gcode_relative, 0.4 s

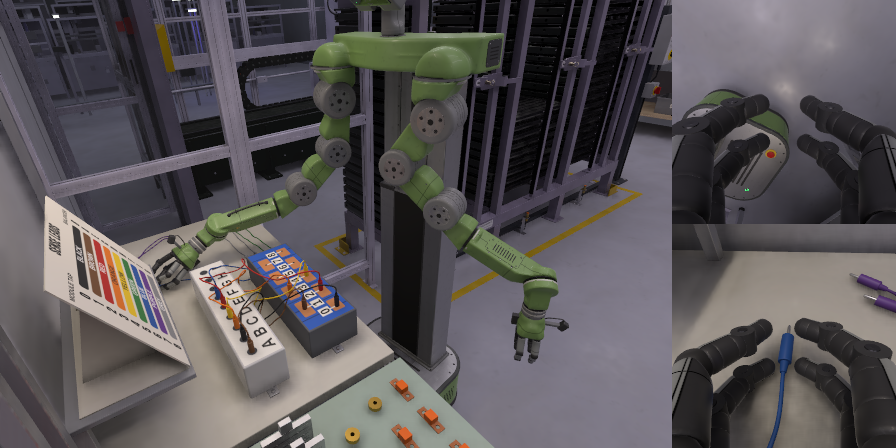R 704 -385 847, 90 -5 -42, -6 -100 0, 17, tips 19 -16 146, 18 16 147, -18 16 146, -18 -16 146. L 4 489 670, 0 1 -100, 89 47 0, 24, tips 18 20 146, 18 -20 147, -18 -20 147, -18 20 147. Base. Camera 917 777 1586, -56 -67 -49, -75 66 -6

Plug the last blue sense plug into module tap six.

T1 G91 G1 X-0.2 Y0.9 Z-0.4 A0.0 B0.0 C0.0 S5.4
T1 M100 (thumb) 0.0 6.4 0.0
T1 M100 (index) 0.0 -5.7 0.3
T1 M100 (middle) 0.0 -3.2 0.1
T1 M100 (ring) 0.0 3.7 -0.2
T2 G91 G1 X0.0 Y0.0 Z0.0 A0.0 B0.0 C0.0 S23.3
